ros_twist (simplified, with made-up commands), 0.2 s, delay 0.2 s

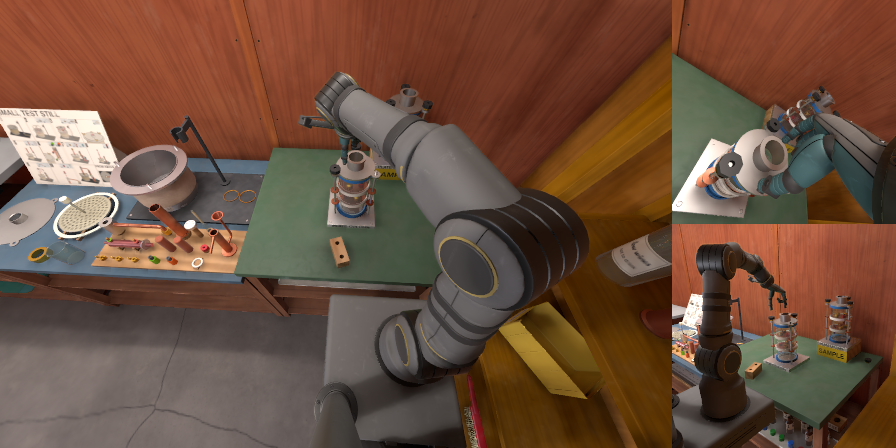R 483 155 279, 1 0 -100, 93 -37 1, 38, tips 12 5 105, 13 74 106, 5 37 62. Base. Camera 9 164 666, 54 3 -84, 6 -100 0

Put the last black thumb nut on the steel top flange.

twist: {linear: {x: 0.090, y: -0.210, z: -0.059}, angular: {x: -0.03, y: -0.04, z: 0.01}}
gripper: {position: 0.038}
thumb: {thumb_x: 0.000, thumb_y: 0.000, thumb_z: 0.000}
index: {index_x: 0.000, index_y: 0.000, index_z: 0.000}
middle: {middle_x: 0.000, middle_y: 0.000, middle_z: 0.000}
cmd_vel: {linear: {x: 0.000, y: 0.000}, angular: {z: 0.00}}
